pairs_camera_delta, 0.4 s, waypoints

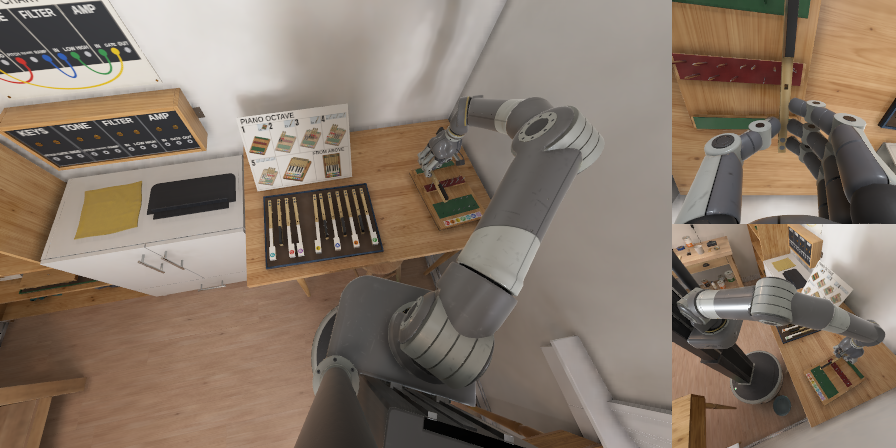R 389 -235 1028, -10 41 90, -95 23 -21, 7, tips 0 -16 176, 30 14 178, 0 14 178, -30 13 178. Base. Camera 919, 0 -44 -90

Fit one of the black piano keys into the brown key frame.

position x=+0 y=+7 z=+14 rotation rx=+1.3 ry=-0.6 rz=+0.3 grip=-7 thumb thumb_x=+0 thumb_y=+11 thumb_z=-5 index index_x=+0 index_y=-7 index_z=-3 middle middle_x=+0 middle_y=-6 middle_z=-2 ring ring_x=+0 ring_y=-6 ring_z=-2
